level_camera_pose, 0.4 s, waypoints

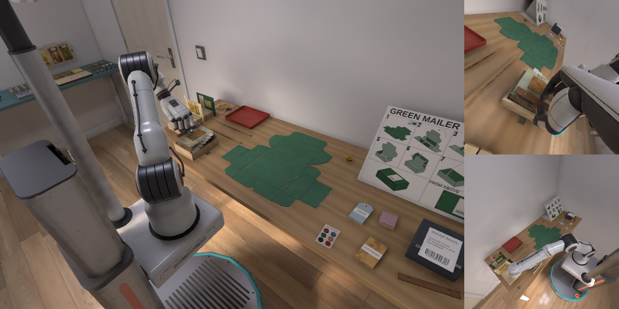R -295 664 1094, 3 100 2, 71 -1 -70, 4, tips 24 48 155, 25 83 157, 9 64 89, -14 61 79, -31 59 72. Base. Camera 749, -6 60 80, 99 10 0
R426666524503600502571499430004t500500500i500500500m500500500r500500500l500500500 B500500500

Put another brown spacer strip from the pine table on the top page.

R426667523503600502571499430000t500503499i500497499m500499500l501499501
